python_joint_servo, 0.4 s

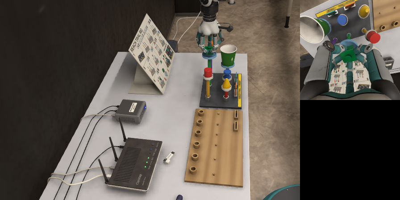R joints 30 33 89 1 57 -49, 570 -296 250, 0 1 -100, 95 31 1, 36, tips 0 -27 145, 23 -2 144, 17 16 144, -17 22 145, -29 -9 146. Torso joints 822. Base. Camera 464 1168 1087, 22 -76 -61, -97 -20 -10
arm.servo_j([0.530, 0.581, 1.559, 0.010, 1.000, -0.855])
arm.gripper.move(0.036)
arm.move_thumb(0.000, -0.027, 0.145)
arm.move_index(0.023, -0.002, 0.144)
arm.move_middle(0.017, 0.016, 0.144)
arm.move_ring(-0.017, 0.022, 0.145)
arm.move_little(-0.029, -0.009, 0.146)
torso.move(0.822)
base.move(0.000, 0.000, 0.000)

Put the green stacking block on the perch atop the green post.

arm.servo_j([0.533, 0.582, 1.556, 0.010, 1.001, -0.858])
arm.gripper.move(0.021)
arm.move_thumb(0.000, -0.007, 0.134)
arm.move_index(0.001, -0.016, 0.134)
arm.move_middle(-0.007, 0.016, 0.136)
arm.move_ring(0.002, -0.002, 0.127)
arm.move_little(0.003, 0.001, 0.127)
